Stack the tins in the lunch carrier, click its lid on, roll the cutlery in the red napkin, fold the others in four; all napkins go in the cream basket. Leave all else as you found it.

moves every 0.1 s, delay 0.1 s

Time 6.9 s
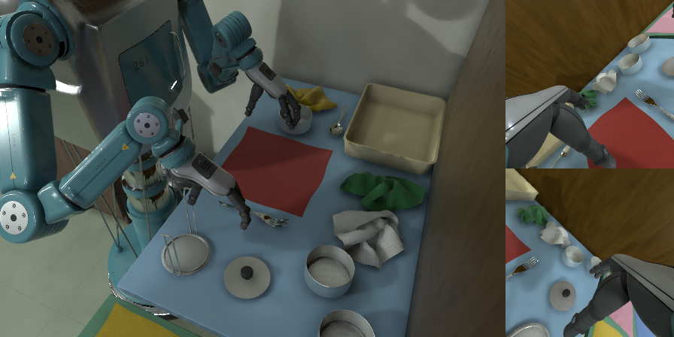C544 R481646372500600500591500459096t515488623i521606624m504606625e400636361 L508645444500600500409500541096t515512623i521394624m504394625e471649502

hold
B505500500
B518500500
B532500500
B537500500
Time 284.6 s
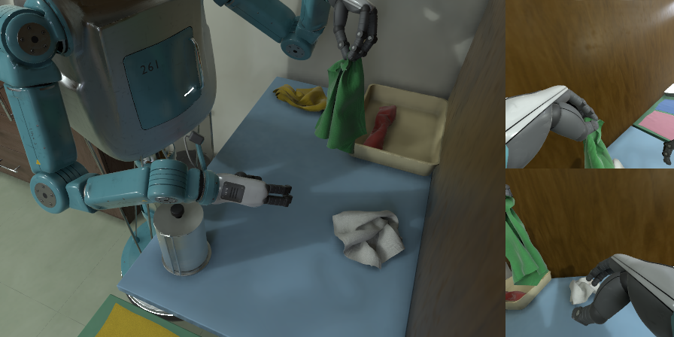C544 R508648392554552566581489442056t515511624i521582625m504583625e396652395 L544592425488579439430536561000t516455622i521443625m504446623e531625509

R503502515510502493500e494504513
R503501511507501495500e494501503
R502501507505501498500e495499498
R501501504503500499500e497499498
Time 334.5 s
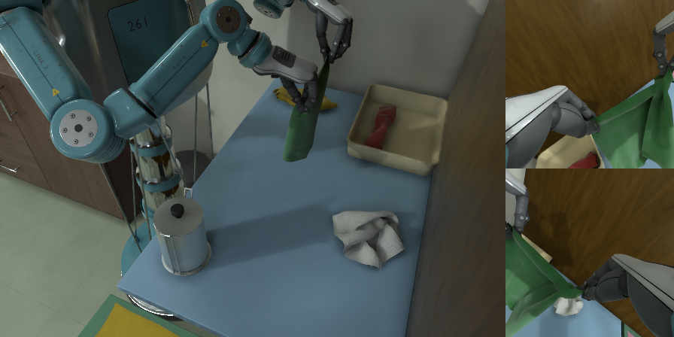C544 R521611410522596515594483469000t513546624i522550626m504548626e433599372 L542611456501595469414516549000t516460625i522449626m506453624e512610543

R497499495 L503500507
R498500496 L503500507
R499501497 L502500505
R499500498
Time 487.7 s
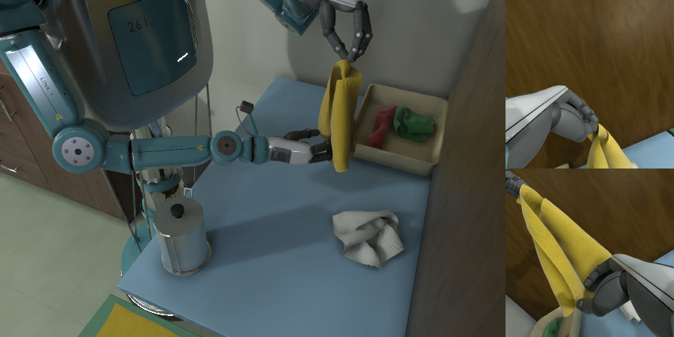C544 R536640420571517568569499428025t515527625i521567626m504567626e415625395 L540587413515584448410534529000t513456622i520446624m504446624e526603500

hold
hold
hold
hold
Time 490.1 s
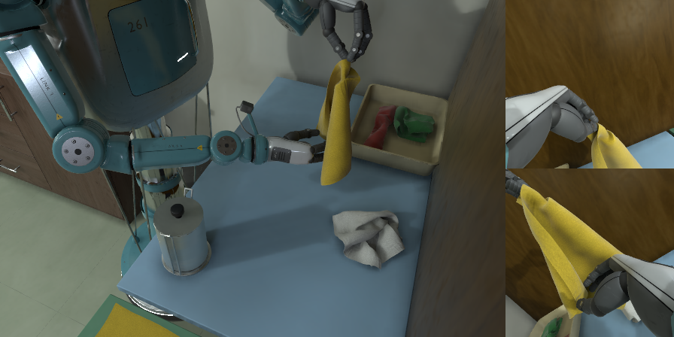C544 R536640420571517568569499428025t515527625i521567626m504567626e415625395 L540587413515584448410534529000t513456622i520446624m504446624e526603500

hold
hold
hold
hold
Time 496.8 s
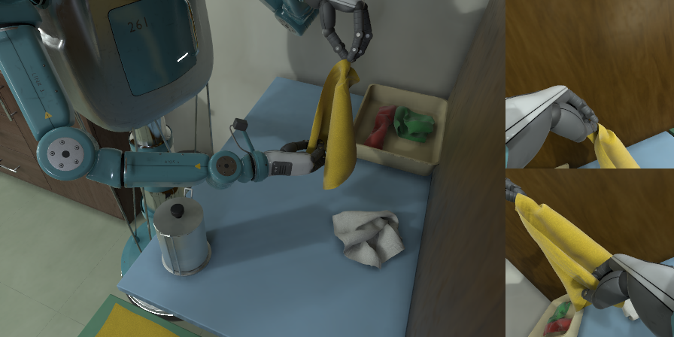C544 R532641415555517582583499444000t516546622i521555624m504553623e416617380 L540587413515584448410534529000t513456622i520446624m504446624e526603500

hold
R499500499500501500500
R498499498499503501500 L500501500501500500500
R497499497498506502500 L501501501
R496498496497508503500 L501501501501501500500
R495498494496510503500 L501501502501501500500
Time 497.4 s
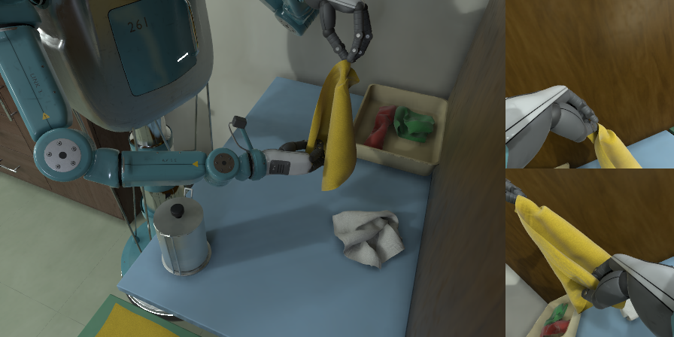C544 R531641414559519579580499440000t516546622i521555624m504553623e414617380 L541587413515585449410534529000t513456622i520446624m504446624e526603499

R494497493496512503500 L501502502502501500500
R493497493496513504500e490503498 L501502502
R494496493496513504500i499486495 L501502502501501500500
R494497494496512504500 L501502502502502500500
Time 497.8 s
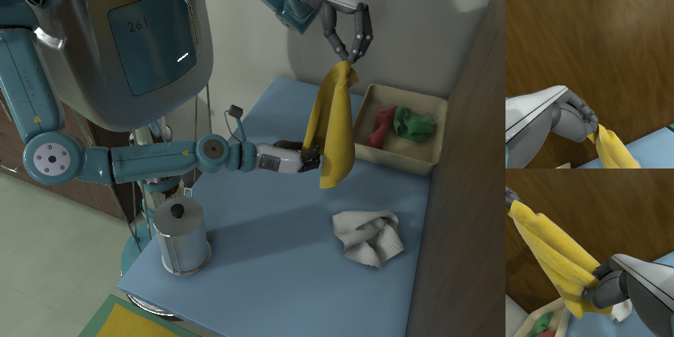C544 R529640411570527566569499428000t516546622i521555624m504553623e410619379 L541588414514586450411533531000t513456622i520446624m504446624e527602500

R494497494496512504500i499486494 L501502502
R495496493495510504500t503518492i498486494 L501502503502501500500
R496495492494508505500m501496499 L501503503502501500500
R496494490493504506500 L502504504502502500500
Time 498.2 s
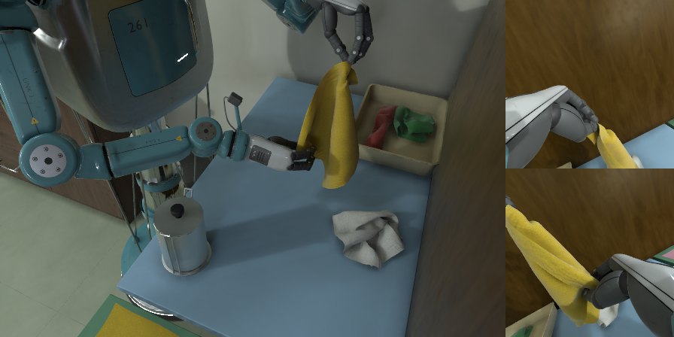C544 R527638407578537550555498416000t515546622i521555625m504553623e408619379 L541589415513587453412532534000t513456622i520446624m504446624e527602502

R497493488492500507500t503518491 L502506505502502500500
R497492487491497508500i500485493 L502506506502501500500
R497491487491495508500e507474473 L502506505503501500500
R496491487491495509500t503518491 L502506506503502500500
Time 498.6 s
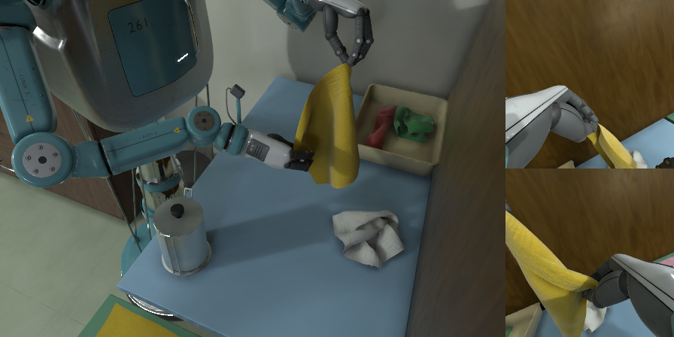C544 R525636401574551545556493417000t515546622i521555625m505553624e410611370 L542592418512589455412531537000t513456622i520446624m504446624e527602505

R497491486491495509500 L502507506503502500500
R497491487491494509500 L502507506503502500500
R497491487491494509500 L502507506503501501500
R497490486491495509500 L502506506503501501500
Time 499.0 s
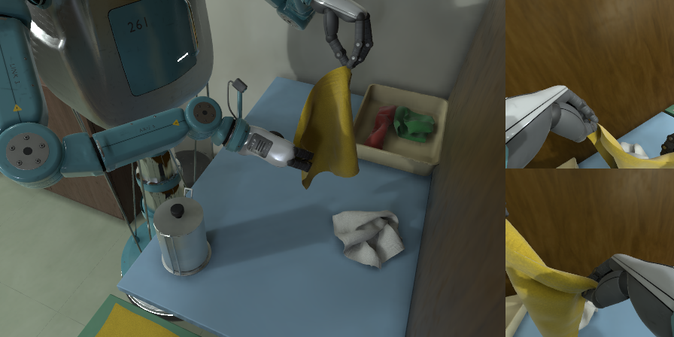C544 R523633396564564543562490422000t516547622i522555625m505553624e412603363 L543594420511590458413529541000t513456622i520447624m504446625e527602508

R497490487491495509500 L502506506503502500500
R498490488491495509500 L502507506503502500500
R498490488490494508500 L502508506503501500500
R499490489490493507500 L501508505503501500500
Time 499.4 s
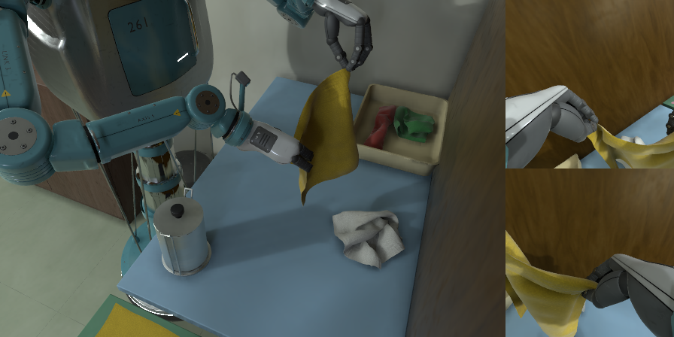C544 R521630391552577538569489429000t516547622i522555625m505553624e414593357 L544597423510592462414527544000t513456622i520447624m504446625e528602511

R500489491491493506500e507475491 L500509504503501500500
R501488492491492505500 L500511504503501500500
R501487493490491504500 L500512504504500500500
R501487494490491504500 L500511504504500500500
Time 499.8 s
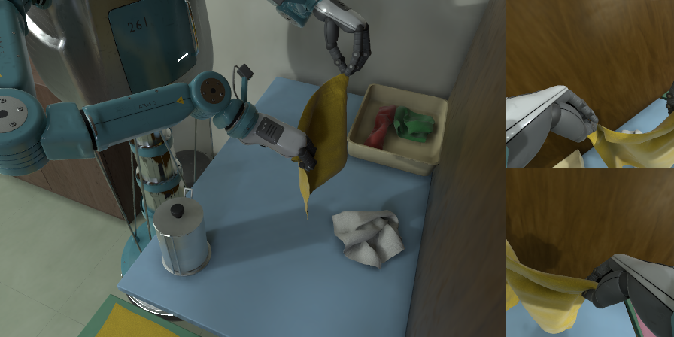C544 R521625386541586531577486438000t516547621i522555625m505553624e417583353 L544601425509594466415525546000t512456622i520447624m504446625e527603513

R500488494490492505500 L500511504504501501500
R501488494490492505500 L500512504504501501500
R501487494491491504500 L500512504504500500500
R501487493491491504500 L500511504504500500500
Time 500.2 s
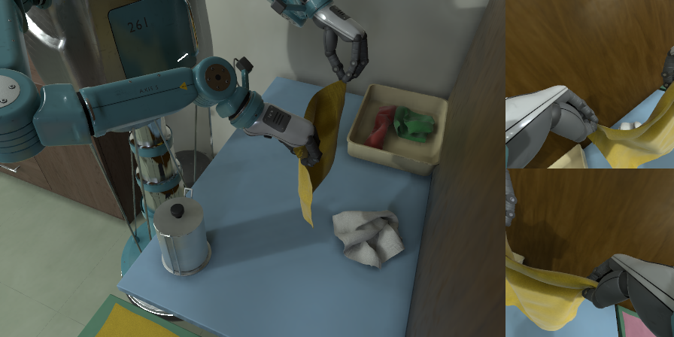C544 R521620383531592522586483451000t516548621i522555625m505553624e419574351 L544606427508596472415521548000t512456622i520447624m504446625e527604515

R501488493490492505500 L500511503504501500500
R501489495491493504500 L500510503503501500500
R501490496493494503500m500495497 L500509503503500500500e501498504
R500494496495495502500 L500506502
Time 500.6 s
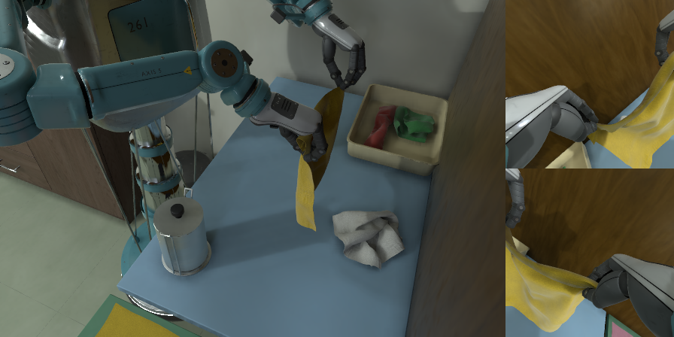C544 R521615380524596513592482464000t515548621i522555625m505553624e421567351 L544611428508597477415519550000t512456622i520447624m504446624e526604516

R500496498497497502500 L500504501501500500500
R500498499498499501500
hold
hold
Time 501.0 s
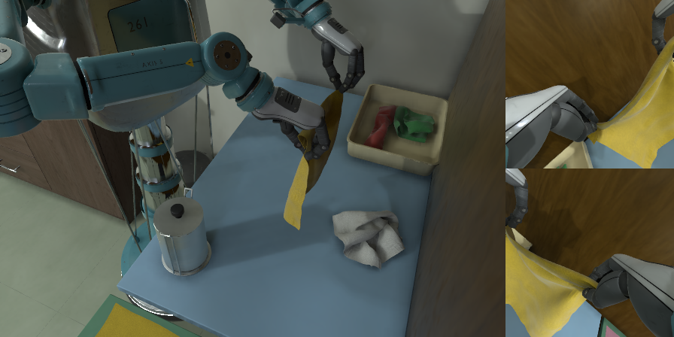C544 R521613379521598508594483470000t515548621i522555625m504553624e422564351 L544613429508597479415518550000t512456622i520447624m504446624e526604517

hold
hold
hold
hold
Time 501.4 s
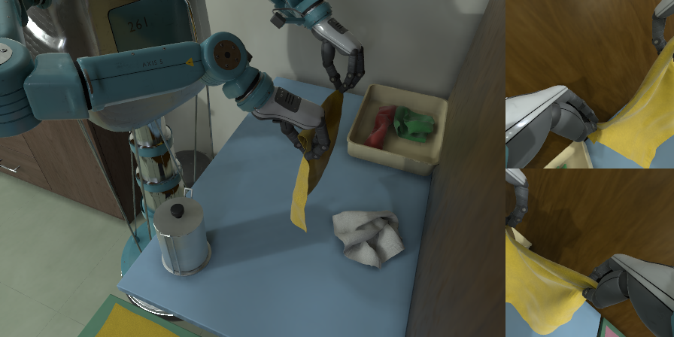C544 R521613379521598508594483470000t515548621i522555625m504553624e422564351 L544613429508597479415518550000t512456622i520447624m504446624e526604517

hold
hold
hold
hold
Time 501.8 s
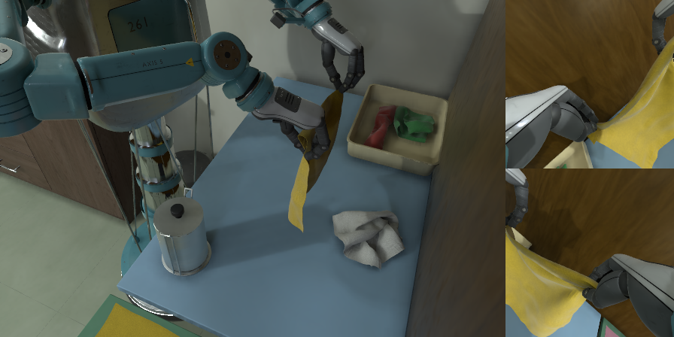C544 R521613379521598508594483470000t515548621i522555625m504553624e422564351 L544613429508597479415518550000t512456622i520447624m504446624e526604517

hold
hold
hold
hold
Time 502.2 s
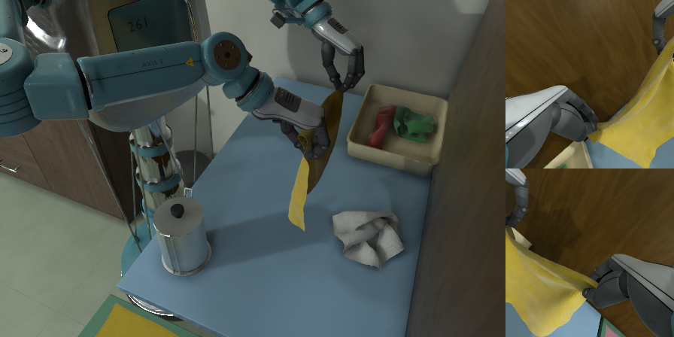C544 R521613379521598508594483470000t515548621i522555625m504553624e422564351 L544613429508597479415518550000t512456622i520447624m504446624e526604517

hold
hold
hold
hold
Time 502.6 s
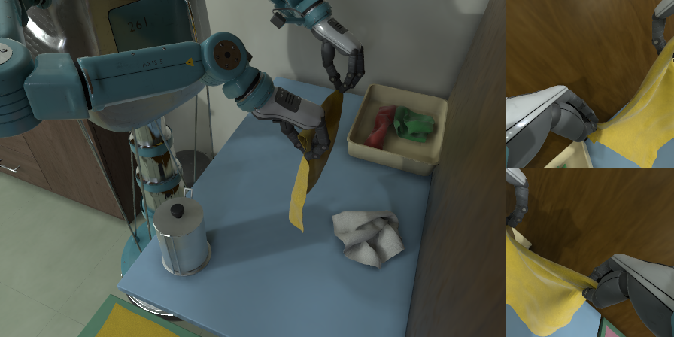C544 R521613379521598508594483470000t515548621i522555625m504553624e422564351 L544613429508597479415518550000t512456622i520447624m504446624e526604517

hold
hold
hold
hold
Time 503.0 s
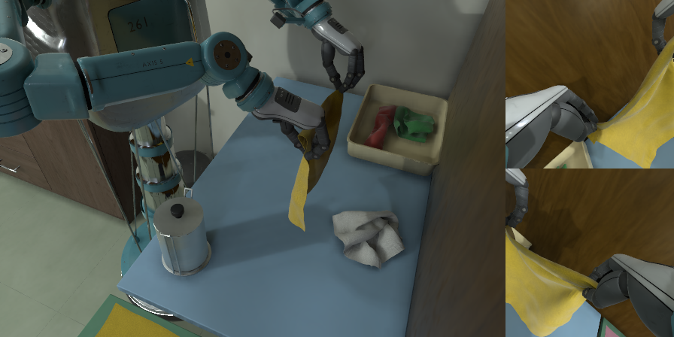C544 R521613379521598508594483470000t515548621i522555625m504553624e422564351 L544613429508597479415518550000t512456622i520447624m504446624e526604517

R502502502 L502501502
R504504504 L504502504
R507509507499501500500 L507503508501500500500
R511512510498502500500e515506508 L511504511
R514515513498503500500e519507511 L514506514500500499500
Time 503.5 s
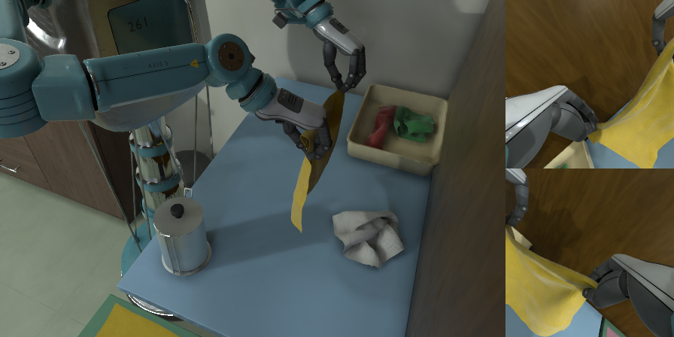C544 R522615380521598507594482470000t515548621i522555625m504553624e424566352 L545614431508598479415517550000t512456622i520447624m504446624e526604519

R515517515498503499500e520510513 L516507516500500498500
R516519515498503499500 L516507516
R516518515498503500500 L516507516501500499500
R516518515498503500500 L516507516501500499500
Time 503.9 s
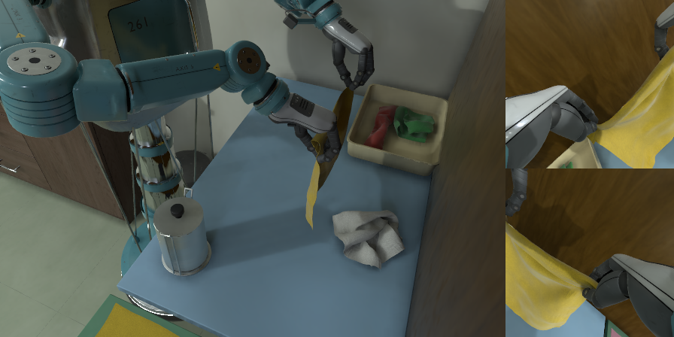C544 R530623387521598503592481466000t515548621i522555625m504553624e434571359 L553617438510597480416519550000t512456622i520447624m504446624e526602530

R516518515498503499500 L516508516500500499500
R513518513498503499500 L514509514500500499500
R511518510498502500500 L512510511
R508517506 L508512506500500499500
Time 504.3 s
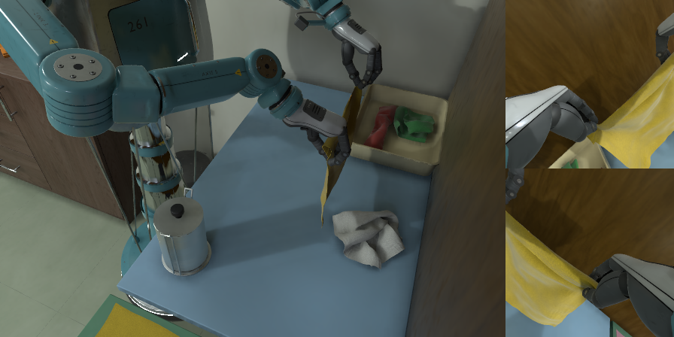C544 R535630392522598500591480463000t515548621i522555625m504553624e440575364 L559620444511597480416520550000t512456622i520447624m504446624e525600536

R505517502 L505515503
R503517500e503507505 L503516501
R501517500e502506504 L501517500
R498517501 L498518500501500500500
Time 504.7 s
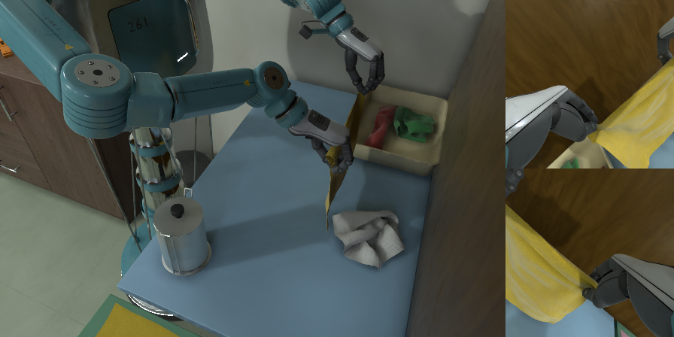C544 R538638394521598499590480462000t515548621i522555625m504553624e443579368 L561626446512597480416520551000t512456622i520447624m504446624e523601538

R495517502500501501500 L494518502501500501500
R492517503 L490517504501500501500
R490517505501500502500 L487517506501500502500
R488516505501499503500 L486518507501501502500
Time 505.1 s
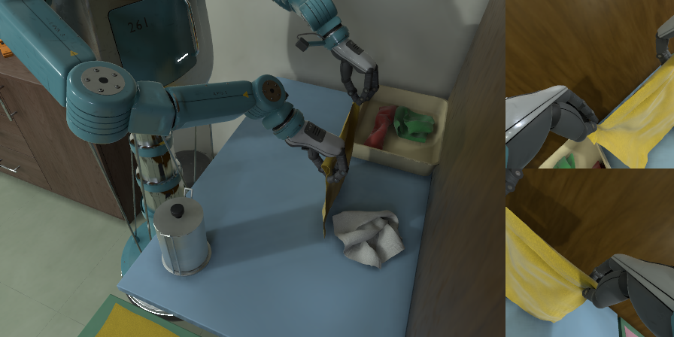C544 R536646395521598499590481462000t515548621i522555625m504553624e441584370 L558635447510598482416518551000t512456622i520447624m504446624e520604540

R488517505 L485519507501501502500
R488517506501500502500 L485519507502500502500
R487517506501500502500e496506500 L484518507502500502500
R487517505501500502500 L484519507501500502500
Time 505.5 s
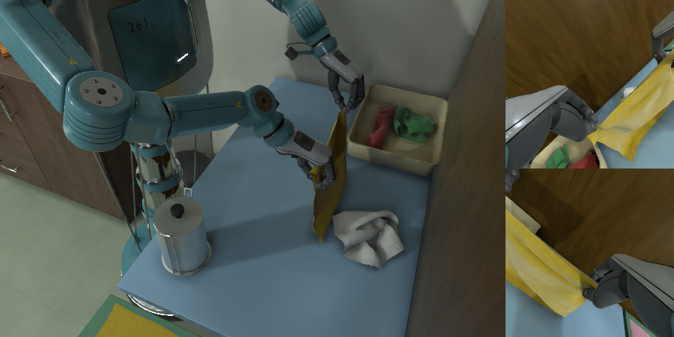C544 R531652397517598501591484462000t515548621i522555625m504553624e440587370 L553642450508598483416515552000t512455622i520447624m504446624e517605543

R487517505501500502500 L484520507501500502500
R487518506501500502500 L483521507e492503508
R487518506 L482520508501500501500
R486518507500500501500 L482520508
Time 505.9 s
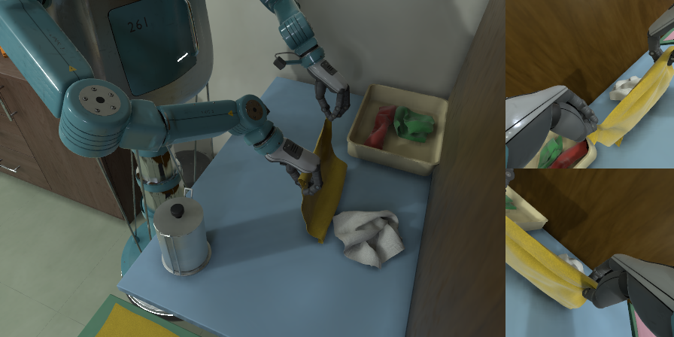C544 R525660399515599502592487462000t515548621i522555625m504553624e438591370 L545650453505599485415512552000t512455622i520447624m504446625e513607546

R487517506500500501500 L483521508501501501500
R487518506500500502500 L483521508
R487517506 L483521508500500501500
R486517506501500501500 L482521508500500502500
